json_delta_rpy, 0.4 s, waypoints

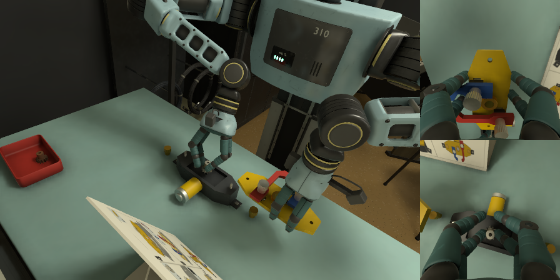R 412 -37 81, 48 13 -87, 26 -97 0, 11, tips 19 -14 131, 19 14 131, -19 14 131, -19 -13 131. L 402 183 102, 0 -4 -100, 100 -2 0, 63, tips 19 39 131, 19 -40 131, -19 -41 131, -19 39 131. Base. Camera 796 229 524, -65 -45 -62, -64 76 12

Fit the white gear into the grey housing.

{"right": {"position": {"x": -0.7, "y": -1.0, "z": -12.1}, "thumb": {"thumb_x": 0.0, "thumb_y": -0.1, "thumb_z": -0.6}, "index": {"index_x": 0.0, "index_y": -0.1, "index_z": 0.0}, "middle": {"middle_x": 0.0, "middle_y": -8.0, "middle_z": -3.0}, "ring": {"ring_x": 0.0, "ring_y": 7.7, "ring_z": -2.8}}, "left": {"position": {"x": -0.2, "y": 0.0, "z": 1.8}, "rotation": {"roll": -0.3, "pitch": 0.0, "yaw": 0.0}, "grip": 0.43, "thumb": {"thumb_x": 0.0, "thumb_y": -26.0, "thumb_z": -5.0}, "index": {"index_x": 0.0, "index_y": 40.9, "index_z": -12.9}, "middle": {"middle_x": 0.0, "middle_y": 41.9, "middle_z": -13.0}, "ring": {"ring_x": 0.0, "ring_y": -39.0, "ring_z": -13.0}}}
